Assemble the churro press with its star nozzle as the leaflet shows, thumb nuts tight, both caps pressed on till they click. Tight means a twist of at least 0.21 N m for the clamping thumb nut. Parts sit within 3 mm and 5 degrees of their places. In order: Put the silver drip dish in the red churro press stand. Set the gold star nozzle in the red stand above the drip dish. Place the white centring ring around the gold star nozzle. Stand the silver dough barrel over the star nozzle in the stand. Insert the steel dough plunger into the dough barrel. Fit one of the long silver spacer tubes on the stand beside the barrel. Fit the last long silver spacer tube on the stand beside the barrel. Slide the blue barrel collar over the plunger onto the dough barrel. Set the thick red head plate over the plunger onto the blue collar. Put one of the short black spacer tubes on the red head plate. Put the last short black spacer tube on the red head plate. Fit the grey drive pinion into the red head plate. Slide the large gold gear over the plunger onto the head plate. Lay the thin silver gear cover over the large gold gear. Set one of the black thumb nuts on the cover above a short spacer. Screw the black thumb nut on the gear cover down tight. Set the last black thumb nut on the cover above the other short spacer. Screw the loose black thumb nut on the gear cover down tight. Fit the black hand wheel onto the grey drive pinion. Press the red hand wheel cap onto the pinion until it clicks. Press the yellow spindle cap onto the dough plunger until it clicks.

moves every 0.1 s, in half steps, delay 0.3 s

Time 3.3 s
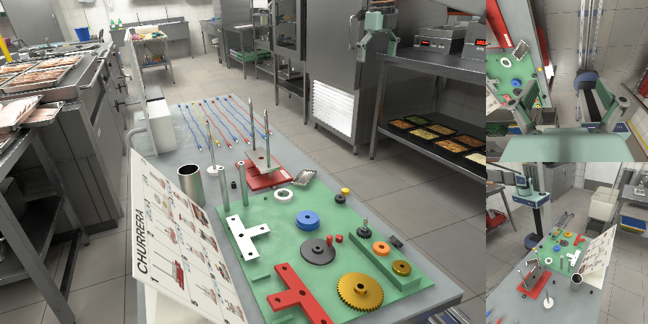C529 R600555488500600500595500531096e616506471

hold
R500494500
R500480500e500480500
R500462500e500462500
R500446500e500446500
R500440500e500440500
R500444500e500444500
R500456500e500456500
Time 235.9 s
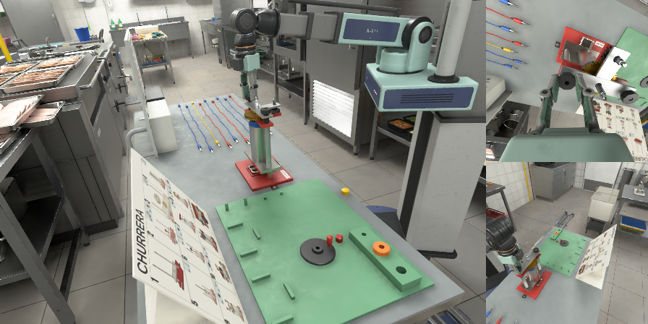C529 R502577499500600500560500420028e525524507

hold
R500502500500500500510
hold
hold
hold
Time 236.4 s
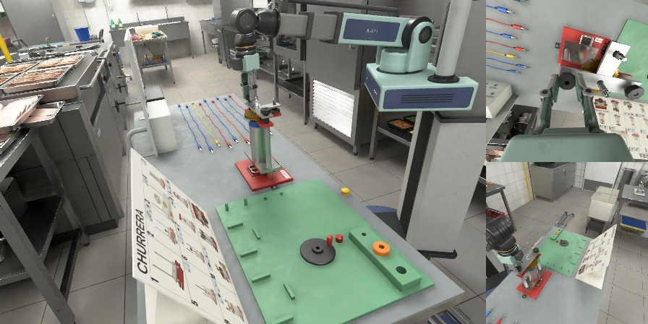C529 R502577499500600500555500417028e525524507

hold
hold
R500500500501476502500
R500500500501436502500
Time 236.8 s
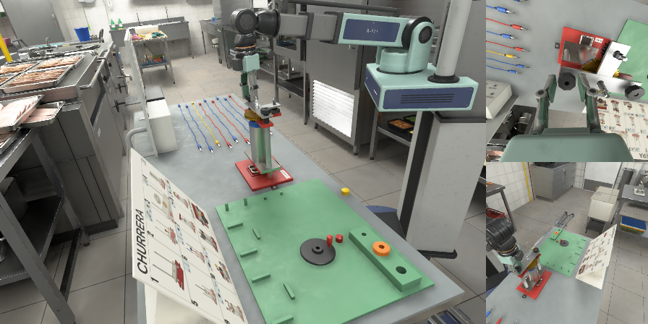C529 R502577499500600500555500417039e525524507

R500500500500396500500
R500500500500370500500
R498500501500360500500
R500500500500358500500
R500500500500358500500
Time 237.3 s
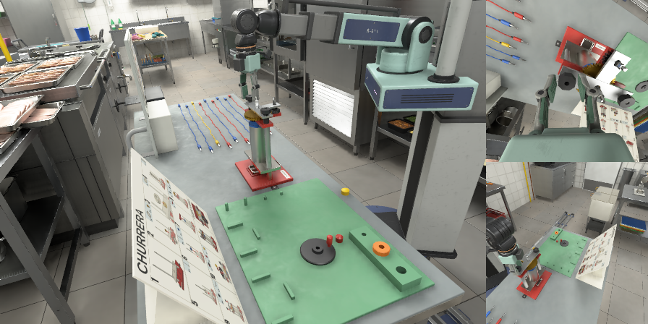C529 R502577499500600500575500434039e525524507

R500500500500358500500
R500500500500356500500
R500500500500356500500
R500500500500356500500
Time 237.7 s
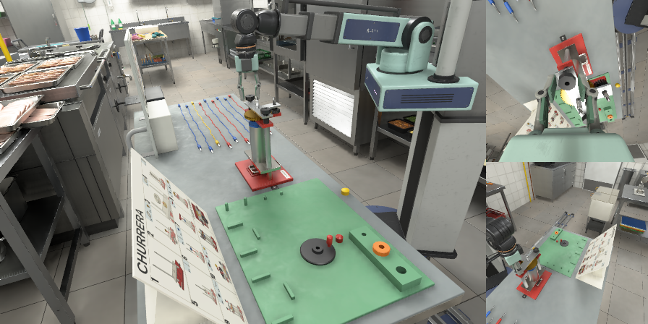C529 R502577499500600500600500505039e525524507

R500500500500358500500
R500500500500358500500
R500500500500358500500
R500500500500356500500
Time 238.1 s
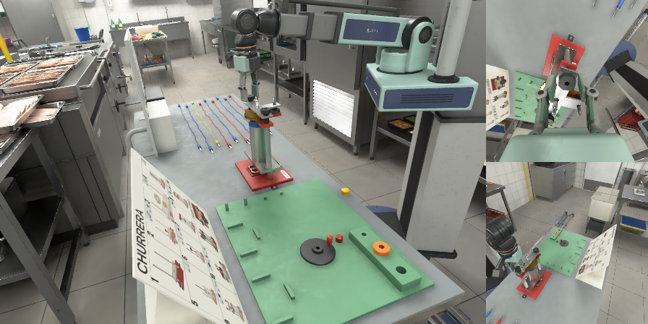C529 R502577499500600500567500574039e525524507

R500500500500356500500
R500500500500356500500
R500500500500358500500
R500500500500358500500
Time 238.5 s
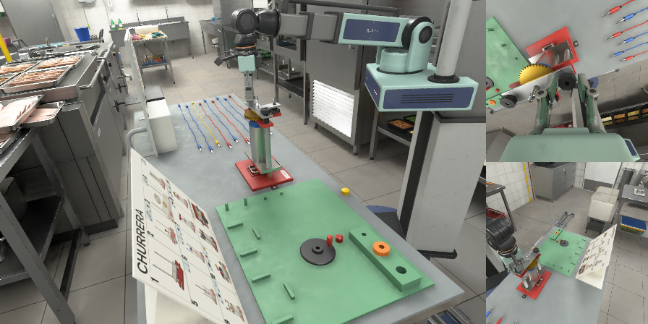C529 R502577499500600500495500600039e525524507

R500500500500358500500
R500500500501358502500
R500500500501356502500
R500500500501356502500
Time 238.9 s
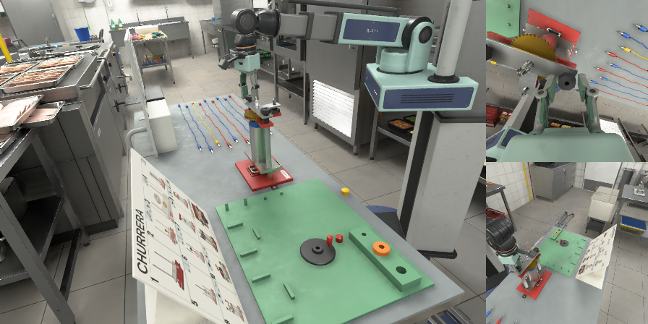C529 R502577499500600500426500567039e525524507

R500500500500356500500
R500500500500358500500
R500500500500358500500
R500500500500358500500
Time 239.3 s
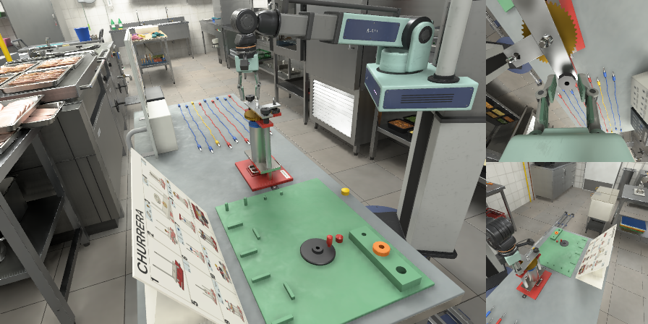C529 R502577499500600500400500495039e525524507

R500500500500356500500
R500500500500380500500
R500500500500422500500
hold
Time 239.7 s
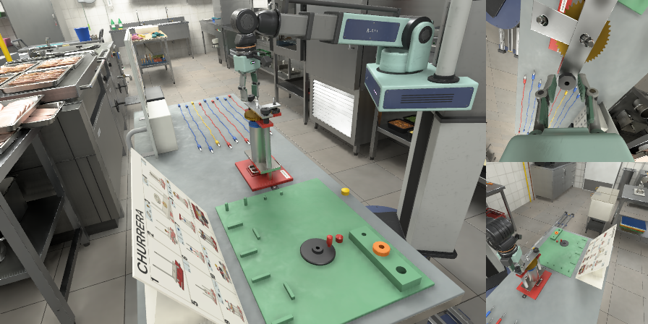C529 R502577499500600500433500426039e525524507

hold
R500500500500498500461
hold
R500500500500500500500
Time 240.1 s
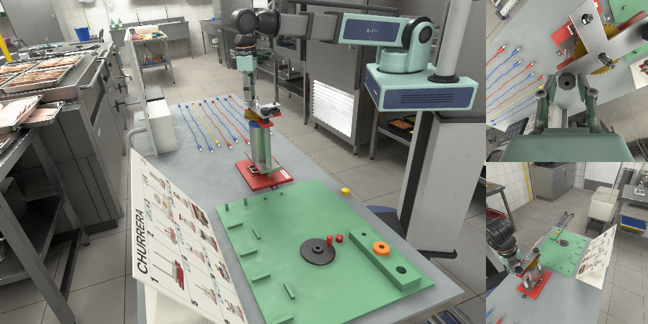C529 R502577499500600500479500402039e525524507

hold
R500500500500524500500
R500500500500564500500
R500500500500606500500
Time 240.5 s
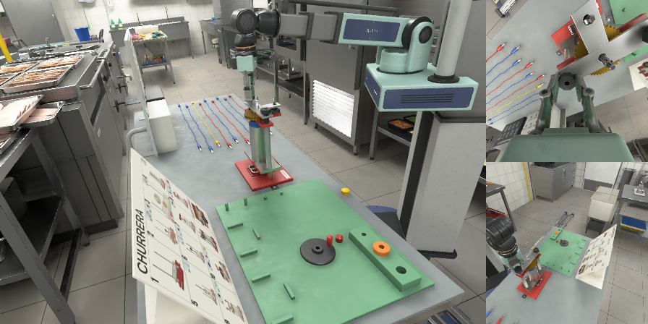C529 R502577499500600500480500402029e525524507

R500500500500630500500
R500500500500640500500
R500500500500642500500
R500500500500642500500
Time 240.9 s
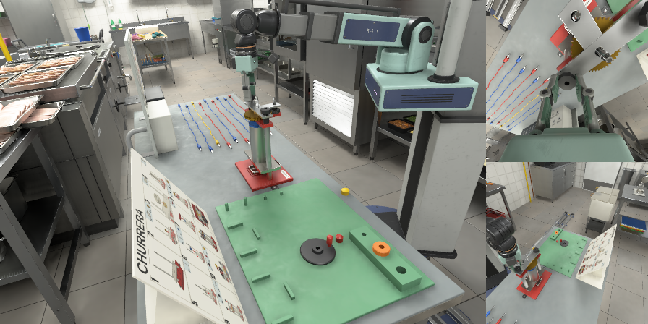C529 R502577499500600500455500410028e525524507

R500500500500642500500
R500500500500644500500
R500500500500644500500
R500500500500644500500
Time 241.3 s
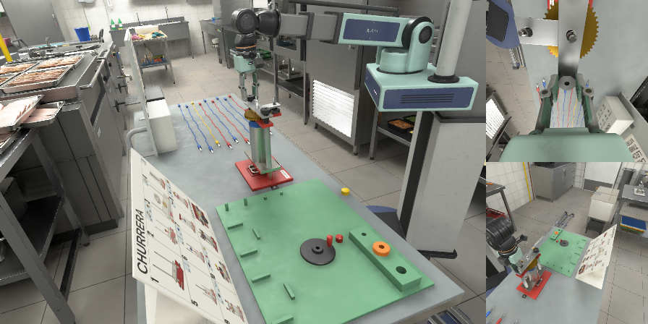C529 R502577499500600500406500467028e525524507

R500500500500644500500
R500500500500644500500
R500500500500644500500
R500500500500642500500
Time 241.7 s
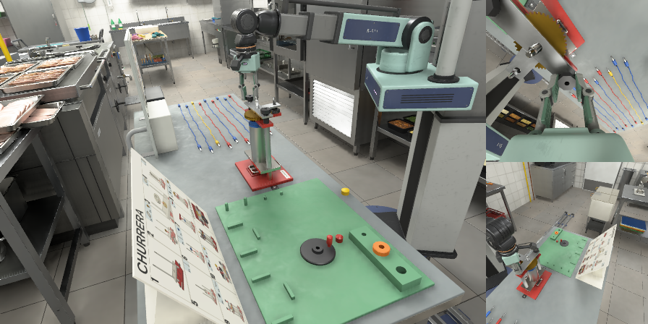C529 R502577499500600500410500543028e525524507

R500500500500642500500
R500500500500642500500
R500500500500644500500
R500500500500644500500
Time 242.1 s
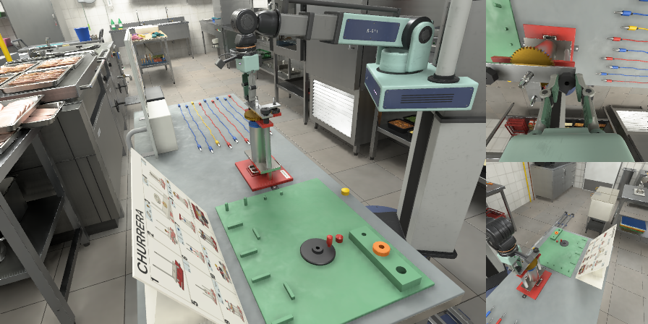C529 R502577499500600500467500594028e525524507

R500500500500644500500
R500500500500644500500
R500500500500644500500
R500500500500644500500
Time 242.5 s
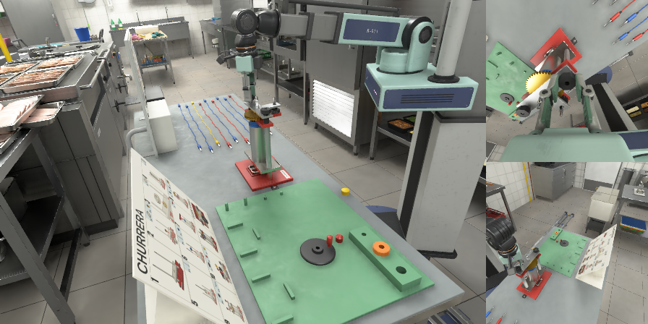C529 R502577499500600500543500590028e525524506

R500500500500642500500
R500500500500642500500
R500500500500642500500
R500500500500644500500
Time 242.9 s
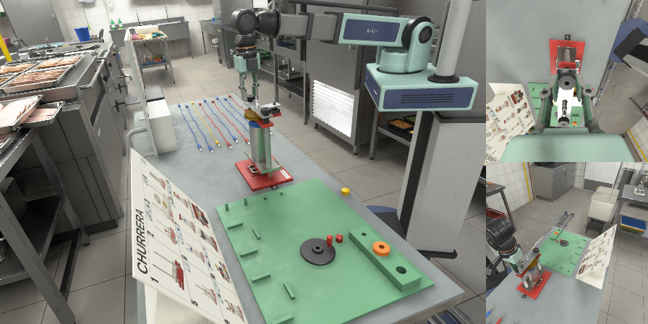C529 R502577499500600500594500533028e525524506

R500500500500644500500
R500500500500620500500
R500500500500578500500
hold
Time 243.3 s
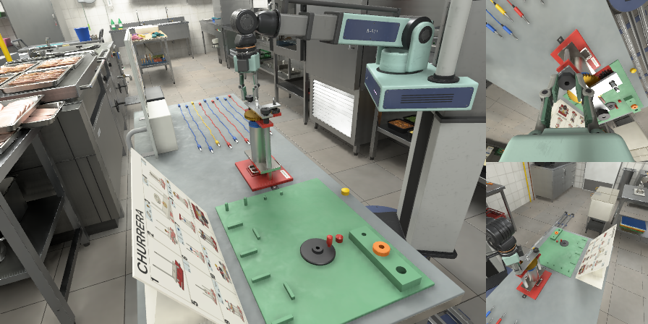C529 R502577499500600500590500457028e525524507

hold
hold
hold
R500500500500500500510
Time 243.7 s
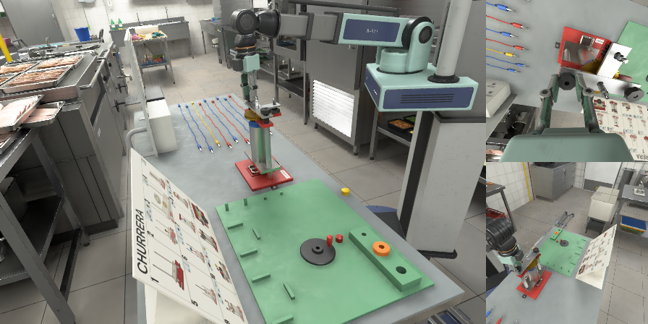C529 R502577499500600500556500417028e525525507

hold
hold
hold
R500500500500494500500
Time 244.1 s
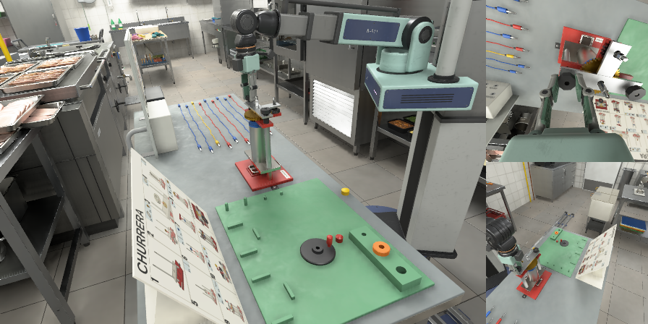C529 R502577499500600500555500417029e525525507

R500500500500456500500
R500500500500414500500
R500500500500380500500
R500500500500364500500
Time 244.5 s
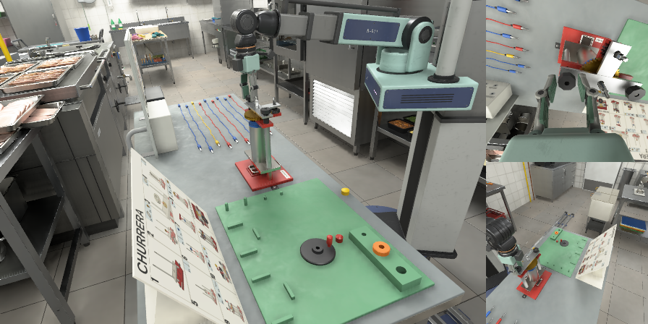C529 R502577499500600500556500417039e525525507

R500500500500360500500
R500500500500358500500
R500500500500358500500
R500500500500356500500
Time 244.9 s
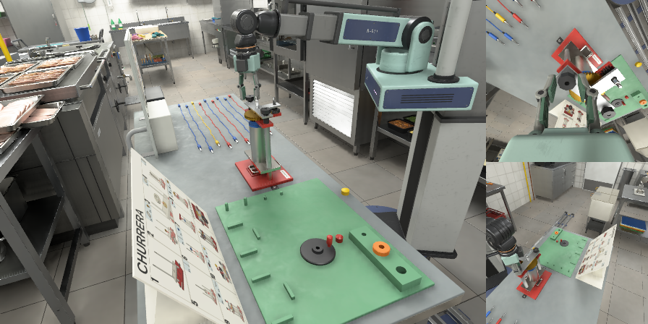C529 R502577499500600500594500466039e525525507

R500500500500356500500
R500500500500356500500
R500500500500358500500
R500500500500358500500
